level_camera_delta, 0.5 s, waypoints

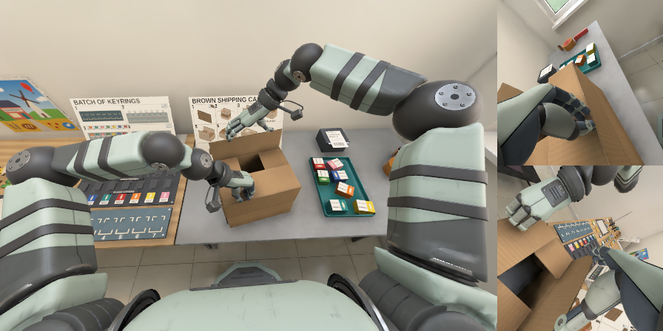R 6 374 391, -2 100 6, -96 0 -30, 81, tips 13 -31 89, 18 110 89, 4 110 91, -11 111 87. L -14 460 218, 4 99 -16, -89 -3 -45, 9, tips 13 -29 105, 18 -50 106, 3 -50 105, -11 -50 102. Base. Head -4 54. Camera 669, 0 81 59, 100 0 0

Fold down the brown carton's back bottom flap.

R482530557523500506500t500500500i500500500m500500500r500500500 L498504501499500500501t500500500i500500500m500500501r499491503 B500500500
